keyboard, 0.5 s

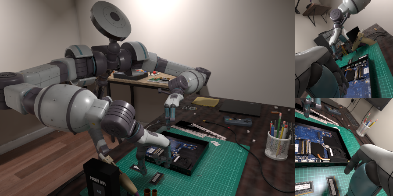R 16 459 623, 3 100 3, 94 -4 35, 43, tips 22 15 153, 21 101 154, 9 55 93. L 92 441 905, -9 91 -40, 20 41 89, 0, tips 29 -55 100, 26 -59 153, 8 -54 93. Base. Camera 1273, -1 31 95, 100 3 0

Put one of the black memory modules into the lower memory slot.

R> a3 f1 s4 i1 q18 x5 thumb 0 1 0 index 0 -1 0 middle 0 0 1
